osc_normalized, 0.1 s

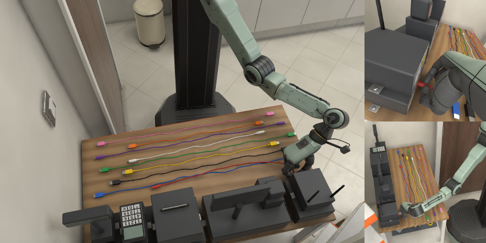R 732 274 23, 39 2 -92, 6 -100 0, 0, tips 21 45 128, 24 68 132, 8 54 76, -14 51 68. Base. Camera 1150 -178 1108, -55 4 -84, 9 100 -2

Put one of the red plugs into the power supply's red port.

[0.000, 0.000, 0.000, 0.000, 0.000, 0.000, 1.00, 0.000, 0.000, 0.000, 0.000, 0.000, 0.000, 0.000, 0.000, 0.000, 0.000, 0.000, 0.000, 0.000, 0.000, 0.000]
